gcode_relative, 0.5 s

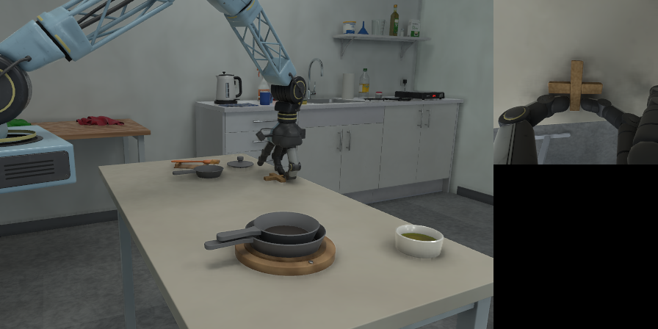R 833 0 8, 2 6 -100, 26 96 6, 18, tips 0 -23 158, 30 125 156, 0 19 160, -30 125 157. Camera -24 -959 336, 58 78 -22, 81 -59 1

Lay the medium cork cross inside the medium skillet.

G91 G1 X0.0 Y0.0 Z0.0 A0.0 B0.0 C0.0 S0.0
M100 (thumb) 0.0 1.9 -0.6
M100 (index) 0.0 -2.7 2.1
M100 (middle) 0.0 -3.4 -1.6
M100 (ring) 0.0 -2.3 1.8
